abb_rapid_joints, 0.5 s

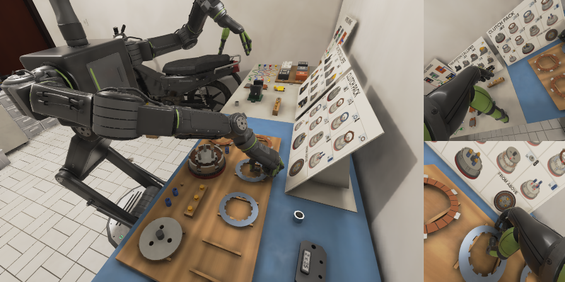R joints 91 16 -119 64 -114 42 -114, 661 -91 16, 1 -1 -100, 100 5 1, 16, tips 17 25 106, 18 69 108, 6 44 74, -10 40 66, -22 39 60. L joints 91 59 -56 106 73 -97 41, 496 293 317, 0 0 -100, -100 0 0, 96, tips 15 12 123, 21 -106 124, 4 -106 125, -13 -107 122, -28 -104 102. Torso joints 376. Base. Camera 624 -566 505, -23 77 -60, 97 24 -7
T_ROB_R: MoveAbsJ [91.1,15.7,-118.6,64.5,-114.4,42.5,-113.6], vmax, fine, tool0;
T_ROB_R: g_MoveTo 15.8;
T_ROB_R: Set_thumb [17.2,25.5,106.5];
T_ROB_R: Set_index [17.5,68.9,108.2];
T_ROB_R: Set_middle [6.3,43.5,74.0];
T_ROB_R: Set_ring [-9.7,40.4,65.6];
T_ROB_R: Set_little [-21.6,39.3,59.6];
T_ROB_L: MoveAbsJ [91.3,58.6,-56.0,105.5,73.5,-97.0,40.5], vmax, fine, tool0;
T_ROB_L: g_MoveTo 96.0;
T_ROB_L: Set_thumb [15.1,12.0,123.1];
T_ROB_L: Set_index [21.1,-105.6,124.2];
T_ROB_L: Set_middle [4.0,-106.2,125.3];
T_ROB_L: Set_ring [-12.5,-106.9,121.5];
T_ROB_L: Set_little [-28.1,-104.4,102.2];
Set_torso [375.7];
Set_base [0.0,0.0,0.0];

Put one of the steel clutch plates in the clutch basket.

T_ROB_R: MoveAbsJ [91.0,15.6,-118.7,64.5,-114.7,42.4,-113.4], vmax, fine, tool0;
T_ROB_R: g_MoveTo 8.4;
T_ROB_R: Set_thumb [17.2,30.4,106.5];
T_ROB_R: Set_index [17.5,63.9,108.1];
T_ROB_R: Set_middle [6.3,43.5,74.1];
T_ROB_R: Set_ring [-9.7,40.2,65.2];
T_ROB_R: Set_little [-21.2,39.3,59.0];
